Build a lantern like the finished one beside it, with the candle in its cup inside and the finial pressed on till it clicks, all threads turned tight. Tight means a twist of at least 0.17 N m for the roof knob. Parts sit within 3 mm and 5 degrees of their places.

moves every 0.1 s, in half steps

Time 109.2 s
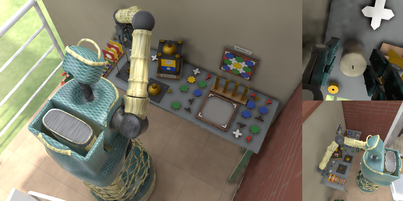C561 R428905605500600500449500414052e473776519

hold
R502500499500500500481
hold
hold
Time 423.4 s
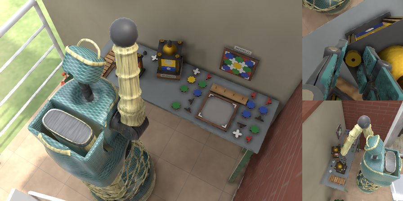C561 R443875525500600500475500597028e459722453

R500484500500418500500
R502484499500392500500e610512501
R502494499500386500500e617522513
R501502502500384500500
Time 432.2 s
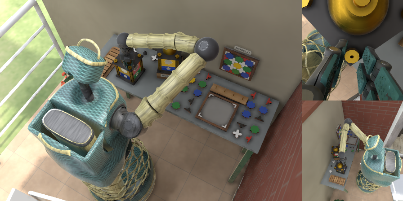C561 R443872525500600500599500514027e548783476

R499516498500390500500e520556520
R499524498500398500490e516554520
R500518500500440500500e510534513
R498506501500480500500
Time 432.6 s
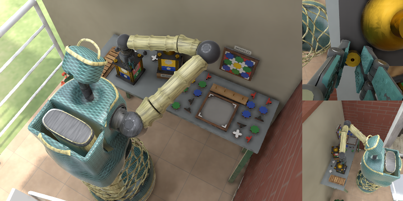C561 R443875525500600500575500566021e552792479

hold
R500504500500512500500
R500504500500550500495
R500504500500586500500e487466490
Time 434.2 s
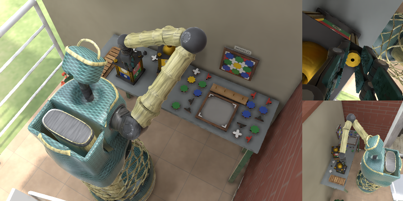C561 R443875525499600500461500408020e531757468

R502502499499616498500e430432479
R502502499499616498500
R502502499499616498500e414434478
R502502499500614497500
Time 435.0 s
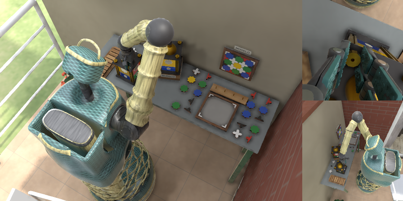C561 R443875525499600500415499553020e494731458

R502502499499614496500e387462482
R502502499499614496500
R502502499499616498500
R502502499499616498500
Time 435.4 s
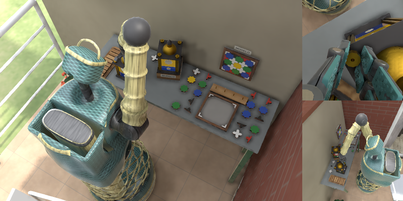C561 R443875525499600500473500596021e471724455

R502502499500590497500e407488489
R502502499500546497500
hold
hold
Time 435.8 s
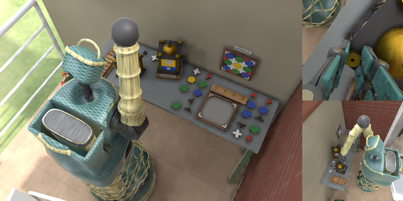C561 R443875525500600500515500599021e460722453

R502502499499500498510
R502502499499500498507
hold
hold
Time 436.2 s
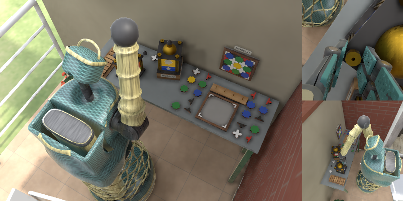C561 R444875525500600500515500599028e459722453

R498500501500490500500
R498492501500454500500
R500484500500416500500
R502488499500396500500e605512502
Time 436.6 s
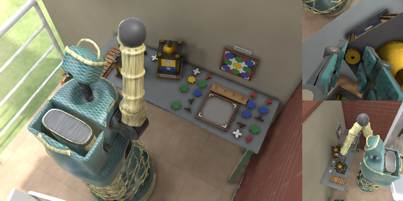C561 R443873525501600500473500596028e468723452

R502496499500392500500
R498502501498394501500
R498502501498394501500e606536522
R500502500500394500500e608542522
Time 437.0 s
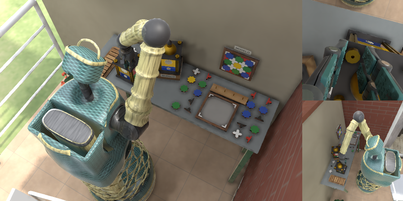C561 R443872525500600500412500547028e491729456

R500502500500394500500
R500504500500394500500
R498504501500394500500e594558526
R497514500500392500500
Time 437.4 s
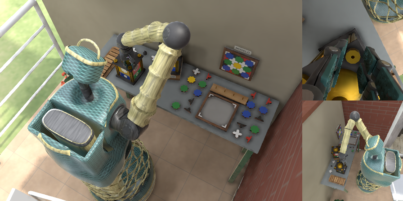C561 R443873525501600500405501469028e512740461

R500522500498400501489
R500518500498438501500
R497508500500478500500
hold
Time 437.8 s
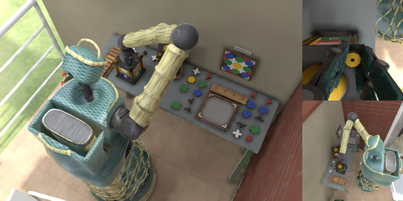C561 R443875525500600500423500436022e521748466

R502504499500506500500e500500500
R502504499500538500494e479482493
R500504500500574500500
R500504500500590497500e430450481
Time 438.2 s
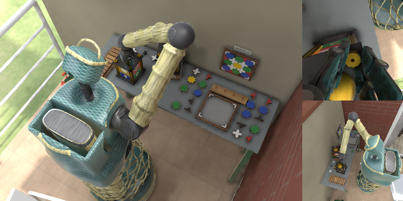C561 R443876525500600500406499466021e516744464

R500502500500592497500
R502502499500594500500
R502500499500594500500
R502500499499594498500e411454483
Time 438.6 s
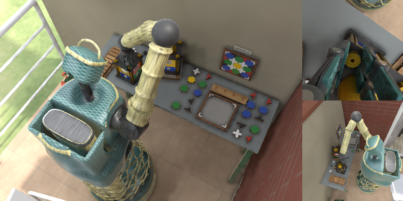C561 R443876525499600500406499533021e500734460

R500500500499586498500e418464486
R502500499500554497500
R502500499502522499500
R502500499500506500500
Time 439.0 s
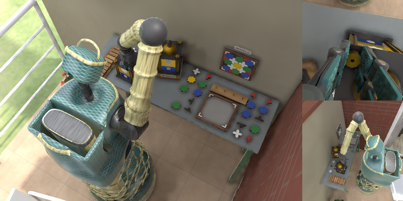C561 R443876525500600500421500562020e488729458

hold
R502500499500506500500
R502502499499538498500e466488496
R502502499499568498500
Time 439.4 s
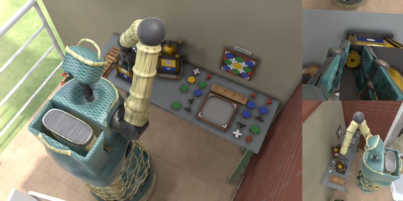C561 R443876525500600500428500570021e486728457

R502502499499554498500
hold
R503500500500506500500
hold
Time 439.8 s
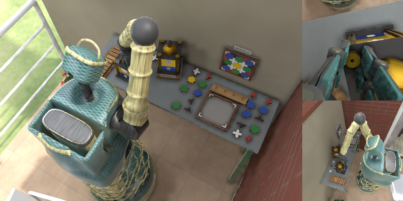C561 R443876525500600500448500585021e479726456

R502500499502500499510
R502500499502498499507
hold
hold
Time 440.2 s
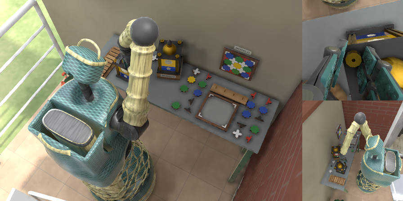C561 R444876524500600500447500585028e479726456

R498500501
R498488501
R500468500
R500440500e526490455
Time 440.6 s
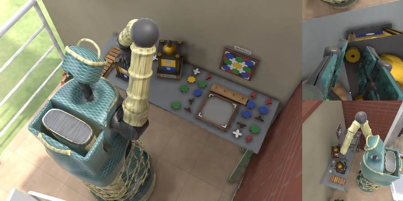C561 R443872525500600501447500585028e480725453

R501418502e533488441
R504414512e539494449
R508426527498500501512e556508474
R514458547497502500500e547518511
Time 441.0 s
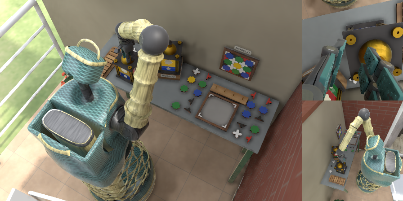C561 R445853528500600500447500585040e489724443

R522490564e524520540
R524520580e508522565
R525540587500502500500e504530580
R529552589e502534584
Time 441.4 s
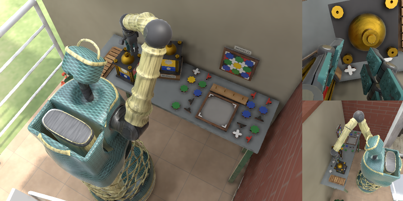C561 R449856543500600499448501586040e492729455

R532554589e502538584
R530552591502502499500e504542583
R529554589e503546579
R529554589e504548576
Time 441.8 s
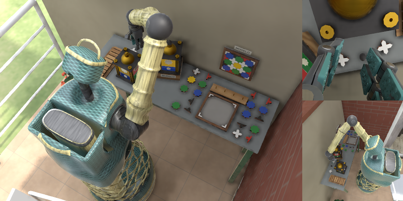C561 R457868565500600499449501586040e494738473

R529556586503502500500e502550574
R526562579e503550572
R522570567e500552568
R517576550502502499500e498550560
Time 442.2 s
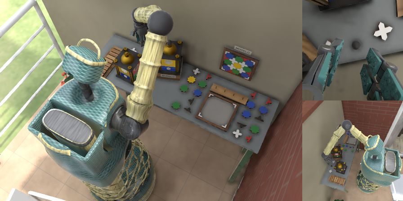C561 R462879579500600499450501587040e495750489

R510580535e498548552
R506582521e496544546
R504580512e494538541
R501566504e495528532
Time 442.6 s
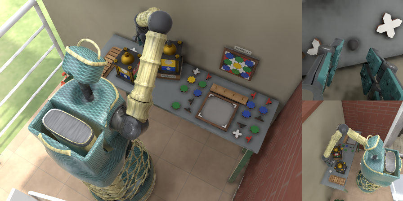C561 R464898585500600499451501587040e494760500

R500546500
R499522498
R499508498
hold
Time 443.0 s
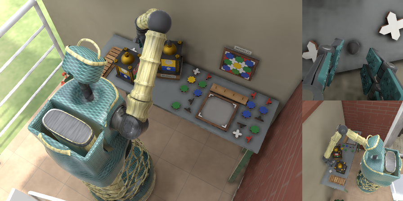C561 R464902585500600500451500587040e494762503

hold
R500514500
R500526500
R500534500
R500536500
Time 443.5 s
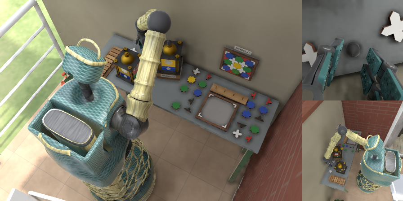C561 R464906585500600500451500587040e493764505

R499538498
R499538498
R500532500e501518512
R500526500e503516510
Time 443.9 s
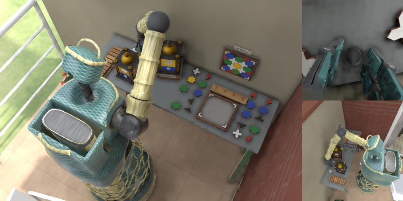C561 R464914585500600500451500587040e492768508

R500516500
hold
hold
R499500498500500500475
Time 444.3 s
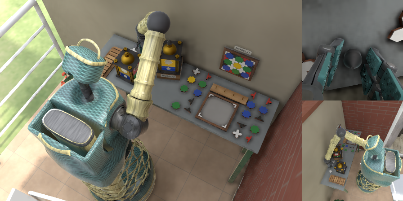C561 R464916585500600500451500587040e492770509

hold
hold
R500502500
hold
hold
